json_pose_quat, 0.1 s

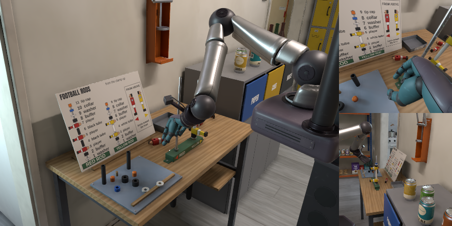R 402 289 128, 27 36 -89, 81 -59 0, 15, tips 15 26 124, 15 68 125, 7 43 74, -10 40 66, -21 39 60. Base. Camera -320 894 652, 69 -60 -41, -64 -77 4
{"arm": {"position": [0.402, 0.289, 0.128], "rotation": [0.104, -0.867, -0.441, -0.209], "gripper": 0.015, "thumb": [0.015, 0.026, 0.124], "index": [0.015, 0.068, 0.125], "middle": [0.007, 0.043, 0.074], "ring": [-0.010, 0.040, 0.066], "little": [-0.021, 0.039, 0.060]}, "base": [0.000, 0.000, 0.000]}

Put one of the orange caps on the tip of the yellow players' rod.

{"arm": {"position": [0.413, 0.344, 0.094], "rotation": [0.124, -0.819, -0.525, -0.193], "gripper": 0.014, "middle": [0.007, 0.042, 0.073], "ring": [-0.010, 0.041, 0.066]}}
